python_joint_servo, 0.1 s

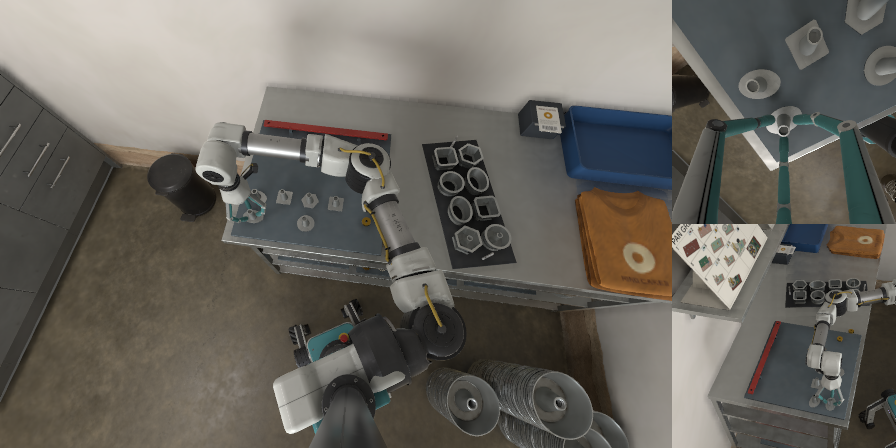R joints 96 10 -84 73 -92 96 63, 571 89 44, 0 0 -100, -100 1 0, 32, tips 0 -22 200, 19 11 199, -19 11 200. Torso joints 273. Base. Camera 120 -25 912, 33 -14 -93, -38 -92 0
arm.servo_j([1.669, 0.181, -1.462, 1.280, -1.610, 1.671, 1.107])
arm.gripper.move(0.032)
arm.move_thumb(0.000, -0.022, 0.200)
arm.move_index(0.019, 0.011, 0.199)
arm.move_middle(-0.019, 0.011, 0.200)
torso.move(0.273)
base.move(0.000, 0.000, 0.000)

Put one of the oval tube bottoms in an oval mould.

arm.servo_j([1.668, 0.181, -1.463, 1.281, -1.610, 1.670, 1.107])
arm.gripper.move(0.026)
arm.move_thumb(0.000, -0.018, 0.200)
arm.move_index(0.016, 0.010, 0.199)
arm.move_middle(-0.015, 0.009, 0.200)
